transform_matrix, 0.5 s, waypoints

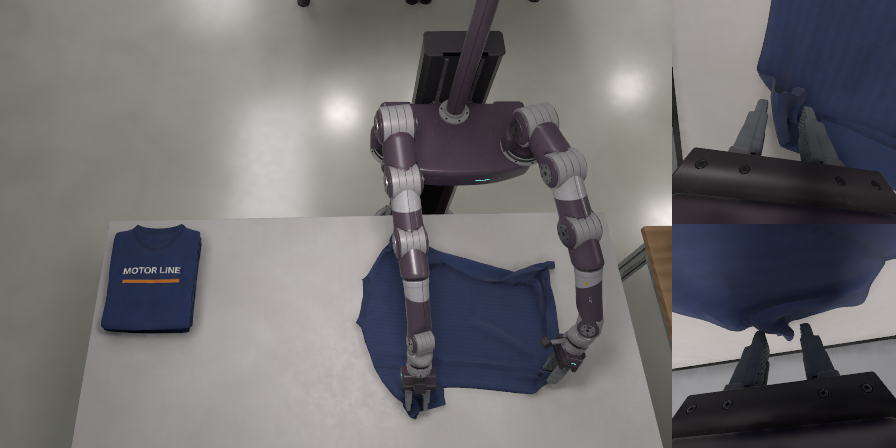R 738 -121 38, 64 0 -77, -1 100 0, 38. L 650 281 39, 43 -25 -87, -89 7 -46, 38. Base. Camera 967 -342 1732, -43 -1 -90, 0 100 -1
right matrix: -0.766 -0.010 0.642 0.738 -0.011 1.000 0.003 -0.121 -0.642 -0.004 -0.767 0.038; gripper: 0.038
left matrix: -0.174 -0.886 0.431 0.650 -0.967 0.070 -0.247 0.281 0.188 -0.459 -0.868 0.039; gripper: 0.038
base: 0.000 0.000 0.000

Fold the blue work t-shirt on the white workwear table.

right matrix: -0.769 -0.010 0.639 0.738 -0.009 1.000 0.005 -0.121 -0.639 -0.002 -0.769 0.044
left matrix: -0.175 -0.885 0.431 0.647 -0.967 0.071 -0.246 0.282 0.187 -0.460 -0.868 0.046
